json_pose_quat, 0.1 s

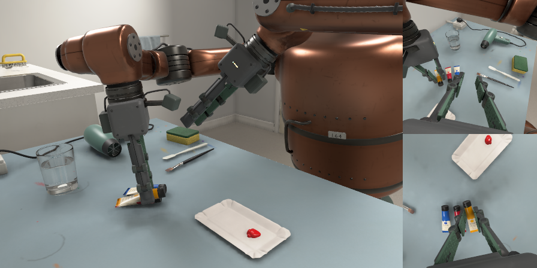R 750 -54 54, -7 8 -99, 53 85 3, 22. L 601 -77 166, 38 -60 -71, -92 -35 -19, 34. Camera 994 434 348, -59 -74 -33, -77 63 -4
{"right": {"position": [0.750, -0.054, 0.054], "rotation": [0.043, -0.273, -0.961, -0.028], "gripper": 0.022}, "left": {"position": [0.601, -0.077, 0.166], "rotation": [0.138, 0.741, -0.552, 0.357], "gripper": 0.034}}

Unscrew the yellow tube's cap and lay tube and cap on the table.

{"right": {"position": [0.722, -0.073, 0.078], "rotation": [0.064, -0.343, -0.930, -0.111], "gripper": 0.018}, "left": {"position": [0.602, -0.078, 0.165], "rotation": [0.137, 0.741, -0.552, 0.357]}}
